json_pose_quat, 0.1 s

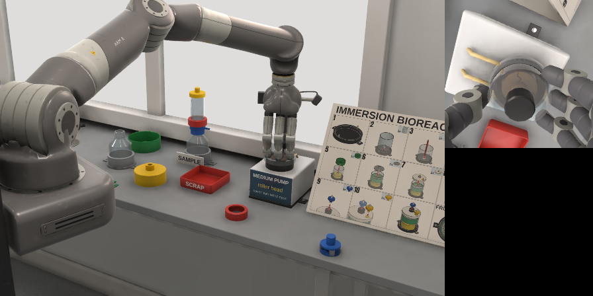R 779 97 147, 0 0 -100, -79 -62 0, 67, tips 0 -45 177, 30 34 178, 0 45 178, -30 33 177. Camera -327 -911 725, 62 70 -36, 75 -66 1
{"arm": {"position": [0.779, 0.097, 0.147], "rotation": [0.002, 0.899, -0.438, 0.002], "gripper": 0.067, "thumb": [0.000, -0.045, 0.177], "index": [0.030, 0.034, 0.178], "middle": [0.000, 0.045, 0.178], "ring": [-0.030, 0.033, 0.177]}}

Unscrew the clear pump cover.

{"arm": {"position": [0.779, 0.098, 0.147], "rotation": [0.001, 0.975, -0.220, 0.002], "gripper": 0.052, "thumb": [0.000, -0.025, 0.175], "index": [0.030, 0.023, 0.176], "middle": [0.000, 0.032, 0.176], "ring": [-0.030, 0.023, 0.175]}}
